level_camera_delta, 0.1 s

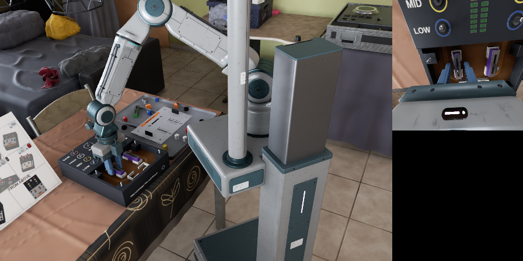R -325 770 936, 0 100 0, 55 0 83, 31. Base. Camera 842, -3 56 83, 100 6 0

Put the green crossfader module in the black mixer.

R500496501500500500500
